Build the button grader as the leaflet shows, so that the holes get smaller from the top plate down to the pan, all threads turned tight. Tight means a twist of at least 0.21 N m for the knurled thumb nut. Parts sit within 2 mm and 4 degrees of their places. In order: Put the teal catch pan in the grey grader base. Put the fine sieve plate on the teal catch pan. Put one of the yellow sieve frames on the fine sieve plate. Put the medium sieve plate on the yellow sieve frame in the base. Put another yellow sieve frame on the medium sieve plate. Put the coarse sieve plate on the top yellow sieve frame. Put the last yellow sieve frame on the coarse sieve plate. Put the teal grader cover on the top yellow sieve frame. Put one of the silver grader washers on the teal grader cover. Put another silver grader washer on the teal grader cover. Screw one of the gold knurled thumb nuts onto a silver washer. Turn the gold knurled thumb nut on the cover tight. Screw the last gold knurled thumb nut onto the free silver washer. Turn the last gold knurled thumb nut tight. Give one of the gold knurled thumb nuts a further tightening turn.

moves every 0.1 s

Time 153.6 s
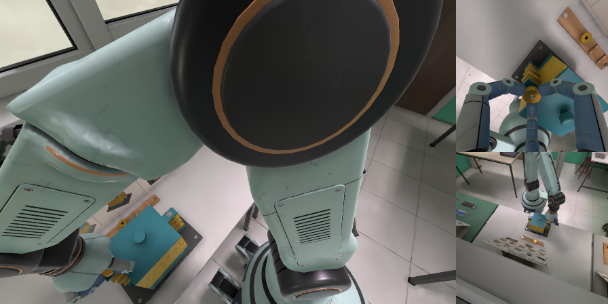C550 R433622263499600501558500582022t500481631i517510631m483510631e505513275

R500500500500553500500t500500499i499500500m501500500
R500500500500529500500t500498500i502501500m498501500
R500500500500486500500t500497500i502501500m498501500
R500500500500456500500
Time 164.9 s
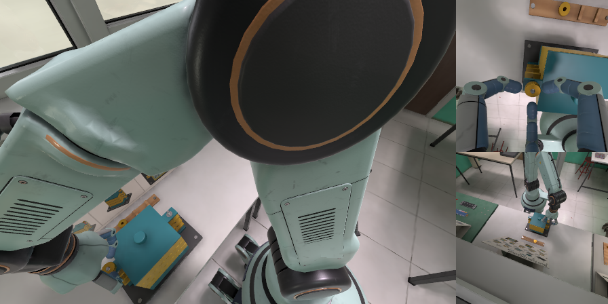C550 R431618262499600500587501550036t500473632i522513632m478513632e506513275

R461489490500472500500
R453496490500472500500
R451502491500473500500
R450506493500472500500
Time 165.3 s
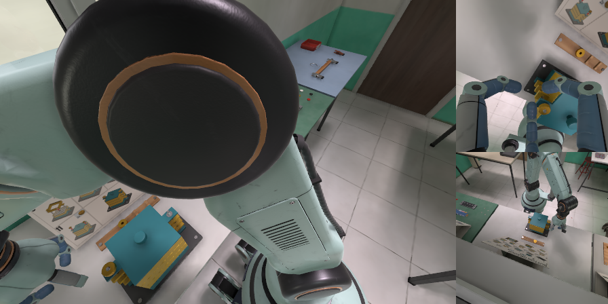C550 R413615258500600500559500581037t500473632i523513632m477513633e491519272

R450510498500472501500
R452513504500471501500
R459518514500469501500
R471524526500467501500
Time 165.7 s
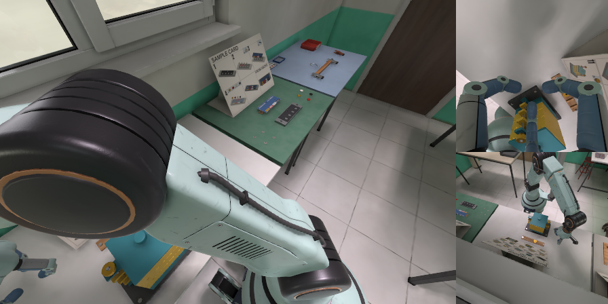C550 R392620259500600501517499599037t500473632i523513632m477513633e473531270

R488525536500467501500
R505524541500469501500
R518522541500470501500
R526520540500472501500
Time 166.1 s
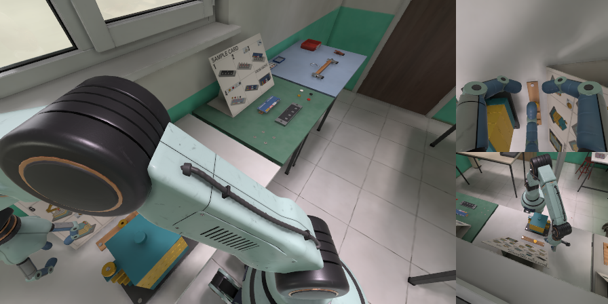C550 R392631276500600500469499595037t500473632i523513632m477513633e471534277

R529518538500473501500
R531518536500473500500
R531518533501474500500
R531519530501474500500
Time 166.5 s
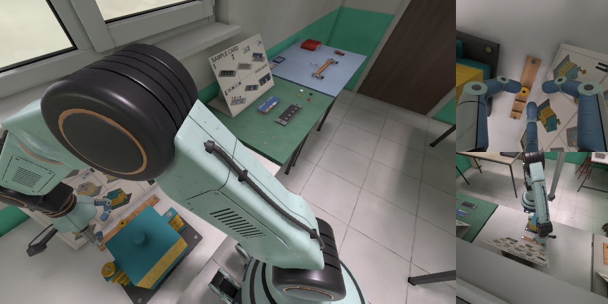C550 R405640292499600500433499575037t500473632i523513632m477513633e477530284

R524519522501477500500
R513519512500484500500
R505515504500491499500
R501507501
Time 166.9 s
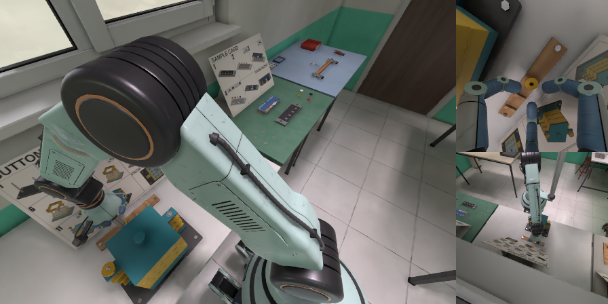C550 R412648299499600500417499555037t500473632i523513632m477513633e478530287

hold
hold
hold
R498491498500488500500
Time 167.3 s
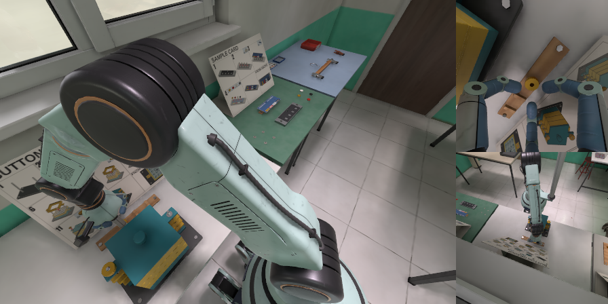C550 R412648299500600500415499553037t500473632i523513632m477513633e478530287

R496482497500474500500
R490477493500463500500
R484478489500455500500
R480483486500452500500
